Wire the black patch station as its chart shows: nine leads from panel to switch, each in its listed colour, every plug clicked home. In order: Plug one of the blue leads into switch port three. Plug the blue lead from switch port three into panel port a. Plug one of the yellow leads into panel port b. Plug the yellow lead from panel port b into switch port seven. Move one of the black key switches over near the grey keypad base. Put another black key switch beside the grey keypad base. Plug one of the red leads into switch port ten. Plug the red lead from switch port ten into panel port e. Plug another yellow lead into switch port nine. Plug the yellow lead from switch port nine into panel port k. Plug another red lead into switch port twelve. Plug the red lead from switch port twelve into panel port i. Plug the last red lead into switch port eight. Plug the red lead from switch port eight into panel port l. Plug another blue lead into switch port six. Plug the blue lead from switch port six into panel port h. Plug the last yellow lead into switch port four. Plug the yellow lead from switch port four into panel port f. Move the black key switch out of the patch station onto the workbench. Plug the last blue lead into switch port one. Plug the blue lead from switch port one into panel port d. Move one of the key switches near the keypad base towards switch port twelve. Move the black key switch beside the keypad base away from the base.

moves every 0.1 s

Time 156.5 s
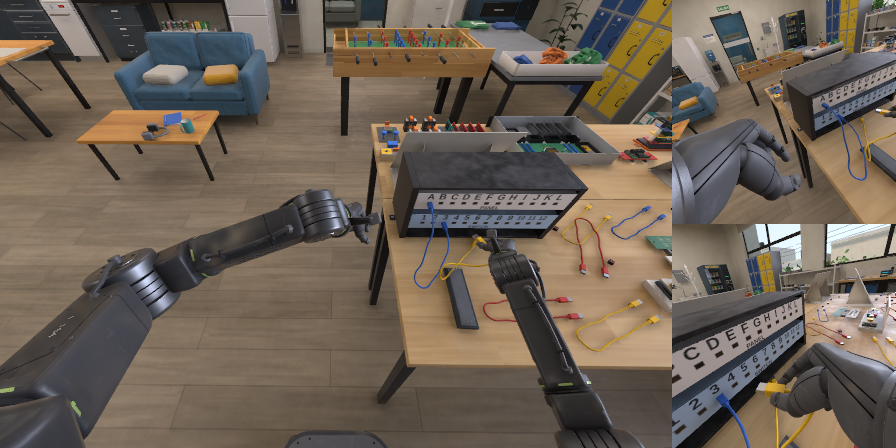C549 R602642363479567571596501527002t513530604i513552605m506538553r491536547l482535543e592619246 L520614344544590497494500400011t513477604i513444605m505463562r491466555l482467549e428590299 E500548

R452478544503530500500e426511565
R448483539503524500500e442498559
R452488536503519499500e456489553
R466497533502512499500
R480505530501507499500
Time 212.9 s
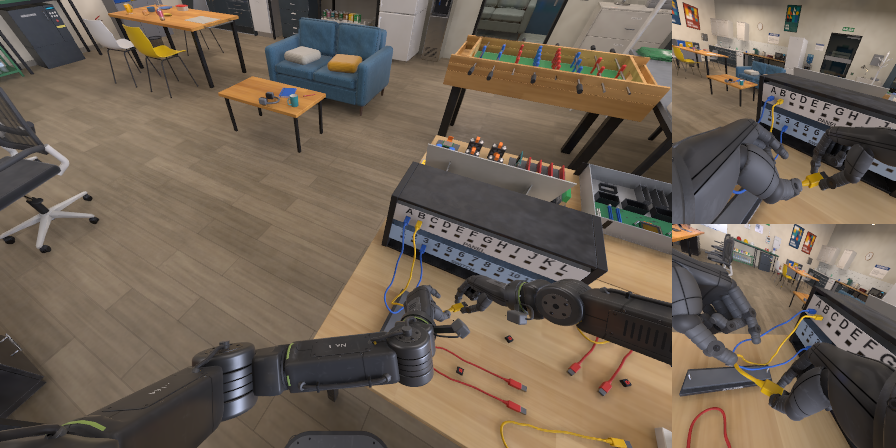C549 R576647319467594489468500595003t514528604i513549605m505537553r492536547l482535543e629565249 L561638315575563520526500403018t512481604i513440606m505463562r491466555l482467549e459618274 E500548

hold
hold
R497499500
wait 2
L498500500
hold
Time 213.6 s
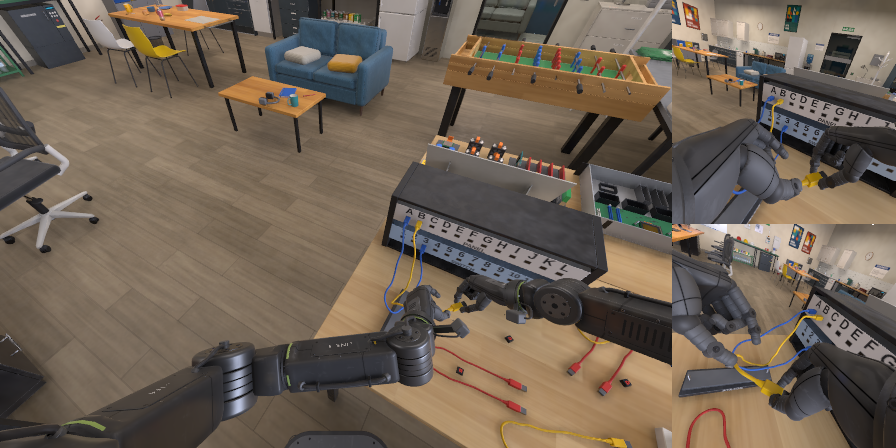C549 R576647319467594489468500595003t514528604i513549605m505537553r492536547l482535543e629565249 L560638315575563520526500403018t512481604i513440606m505463562r491466555l482467549e459618274 E500548

hold
Rt499516495 L507507500502500494500e504498502
L515515501503500489500e508497502
L521521502504501486500e513499497
L522522502503501487500e517502492
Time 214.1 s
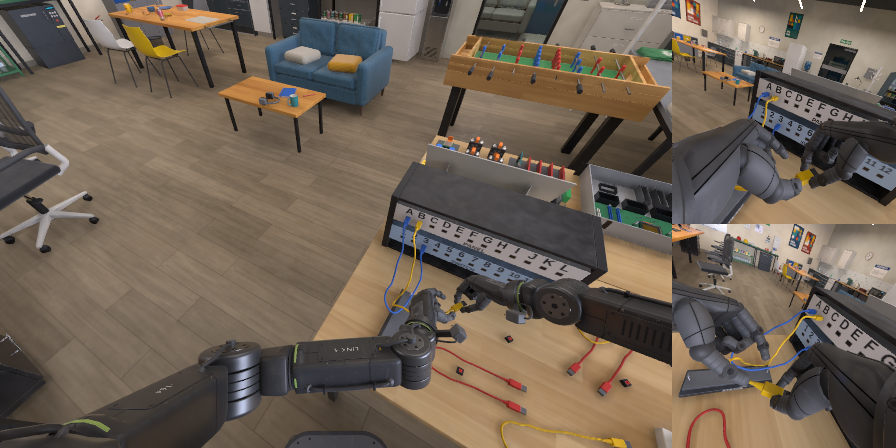C549 R576648319467594489468500595003t512528604i513549605m505537553r492536547l482535543e630565249 L566643316582553522525500403018t512481604i513440606m505463562r491466555l482467549e461618275 E500548

L518519501502501491500e517502491
L514514500501501495500
hold
L502503500
Rt503517494
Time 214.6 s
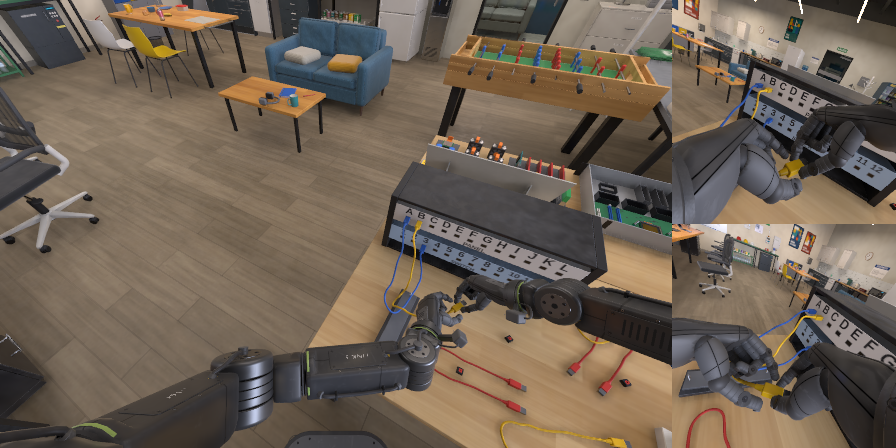C549 R576647319467594489468500595003t511528604i513549605m505537553r492536547l482535543e629565249 L571648317585548521524500403018t512481604i513440606m505463562r491466555l482467549e466618272 E500548

Lt500497500i500503500l501501501
Lt500495500i500505500
Lt500495500i500506500
Lt500496500i500506500
Lt500496500i500506500
